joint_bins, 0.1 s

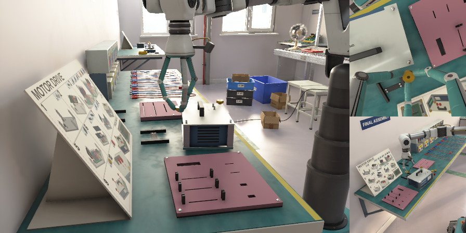R joints 82 10 -84 54 -100 88 -163, 643 33 132, 1 0 -100, 89 45 1, 19, tips 0 -15 198, 15 9 199, -13 9 199. Torso joints 419. Base. Camera 876 765 361, -27 -91 -32, -96 29 -1

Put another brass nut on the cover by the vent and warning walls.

128 128 128 128 128 128 128 6 128 128 128 128 128 128 128 128 128 128 128 128 128
